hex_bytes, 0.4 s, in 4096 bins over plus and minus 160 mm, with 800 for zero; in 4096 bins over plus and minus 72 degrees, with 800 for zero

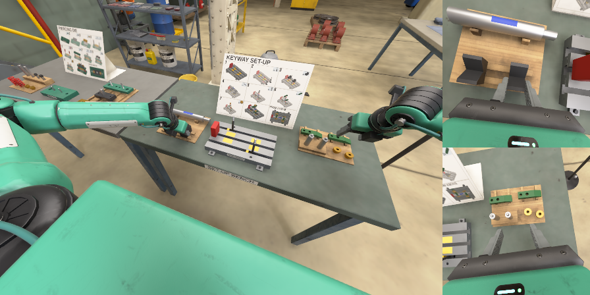R 456 393 375, 14 88 45, 96 0 -29, 60. L -180 525 519, 17 88 44, 93 0 -36, 36. Base. Camera 566, 0 78 63, 100 0 0

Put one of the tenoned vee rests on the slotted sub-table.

8008008008008008007558AA80F6CC800800800FFF800800800
